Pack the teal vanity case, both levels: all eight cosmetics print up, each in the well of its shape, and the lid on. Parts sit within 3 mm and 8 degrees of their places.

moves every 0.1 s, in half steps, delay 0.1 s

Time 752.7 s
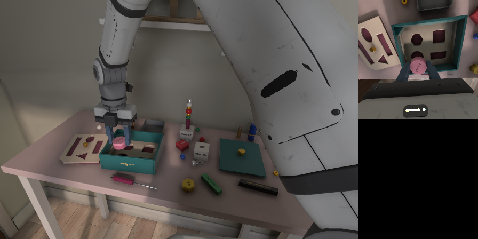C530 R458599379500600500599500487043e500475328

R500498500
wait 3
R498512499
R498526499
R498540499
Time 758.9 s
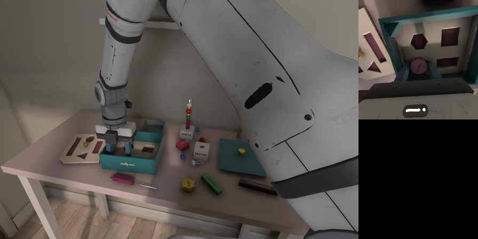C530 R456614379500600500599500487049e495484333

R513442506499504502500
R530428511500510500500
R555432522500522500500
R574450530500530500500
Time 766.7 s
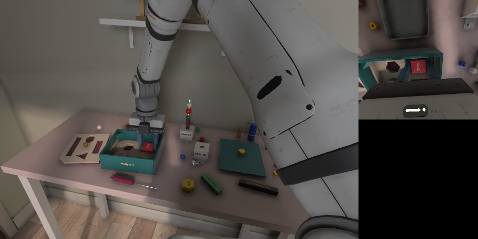C530 R478614392500600500599500489042e508483341

R508438491500498500500
R516420480500496500500
R536424460500492500500
R552444439500490500500
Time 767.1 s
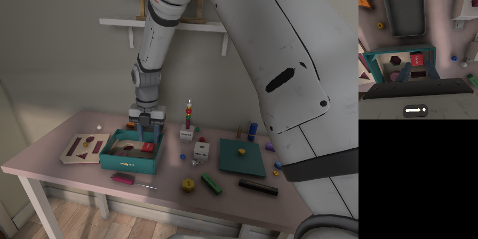C530 R479605391500600500600500490042e511475336

R565474424500490500500
R569496419500490500500
R570512418498490499500
R572518419498490499500
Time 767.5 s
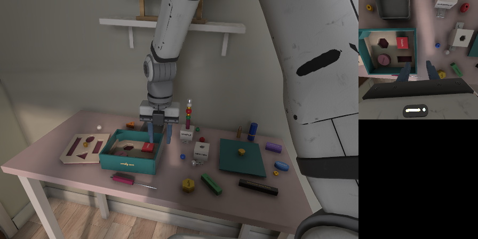C530 R492596376499600500600501498042e519464325

R572524419500488500500
R568528421500490500500
R557538433498492499500
R545546449
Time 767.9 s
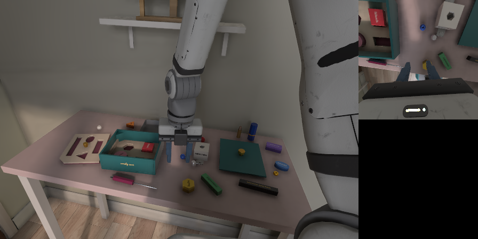C530 R506600360499600500600501505042e525459321

R526544472
R509532489
R501516498
R499506502
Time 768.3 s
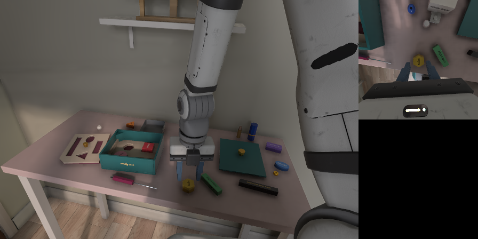C530 R512608353500600500600500507042e525462325

hold
hold
hold
hold
R500508500501502498506
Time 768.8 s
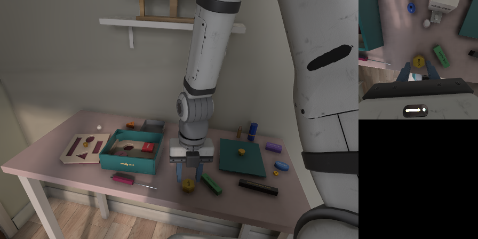C530 R512609353500600499600500507042e524462326

R503514500
R501520498500502500500
R500520500
R500518500
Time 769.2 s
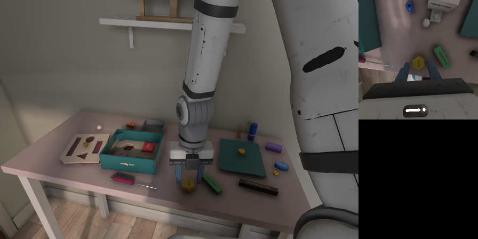C530 R513611353501600500600499506047e523464328

R500514500
hold
R500502500
hold
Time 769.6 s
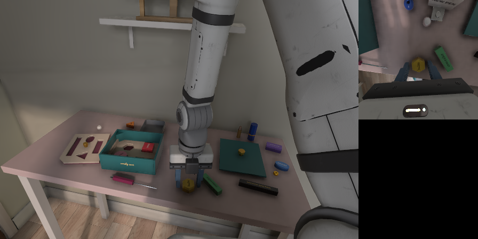C530 R513615353500600500600500506048e522466331

hold
R500500500500500500483
hold
hold
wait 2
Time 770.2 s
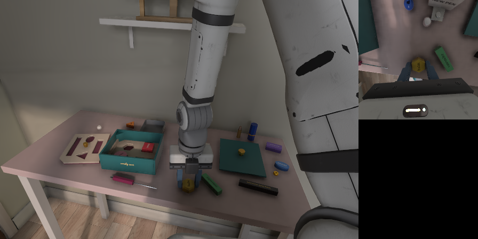C530 R512615353500600500600500506034e522466331

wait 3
R500484500
R497466503
R480442515500498500500
R459432531500494500500
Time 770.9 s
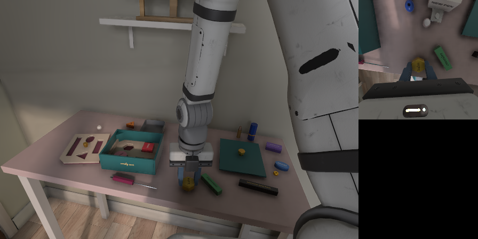C530 R512613353500600500600500506033e523464328

R437434549500490500500
R425446560500486500500
R418458565500482500500
R415464565500482500500
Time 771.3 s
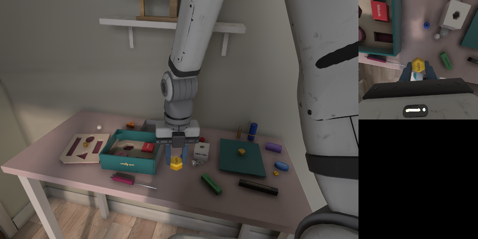C530 R501599362500600500599500512033e522460321

R414466567500482500500
R414468567500482503500
R414468567500482503500
R416470568500482500500
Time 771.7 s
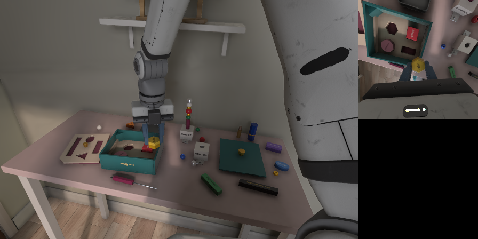C530 R483592375500600500597500525033e516463323

R414482567500482500500
R417498564502484501500
R434526552502488501500
R455548536
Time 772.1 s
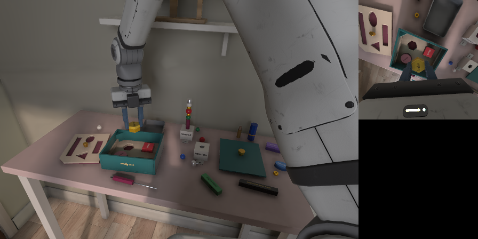C530 R466588389500600500593500537033e507472329

R479550516500498500500
R493536505
R500516500
R501508498
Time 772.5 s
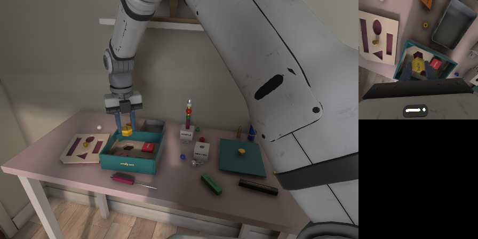C530 R460597394500600500592500540033e502480335

hold
hold
R500498500
hold
hold
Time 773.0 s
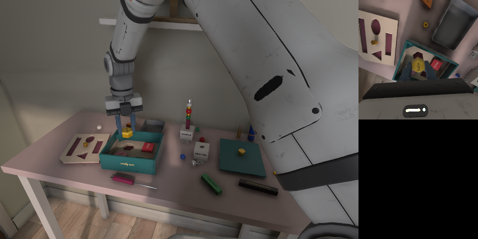C530 R460598394500600500592500540033e502480335

R500510500
R498524499500498500500
R498540499
R500546500
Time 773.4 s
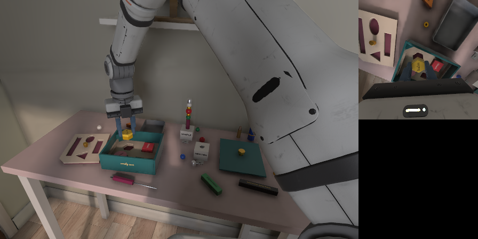C530 R460601394500600500592500540033e501482336

R501546498
R500538500
R500528500
R500520500
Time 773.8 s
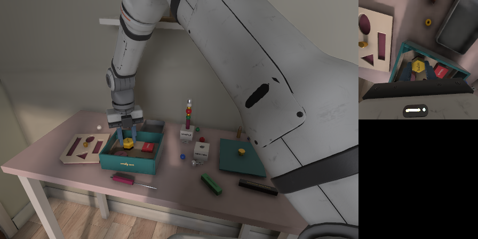C530 R460610393500600500592500540033e499487339

R501516498
R500514500
hold
hold
